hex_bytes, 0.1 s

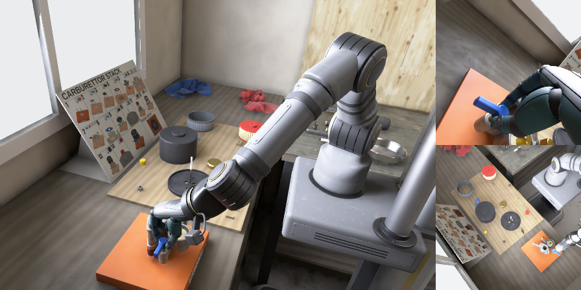R -64 481 448, -9 100 -1, -86 -7 51, 6, tips 12 26 105, 13 53 106, 5 37 60. Base. Camera 1430, 4 49 87, 100 -9 0

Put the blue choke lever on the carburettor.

80080180F7E780B7E2FFF800800800800800800800800800800800800
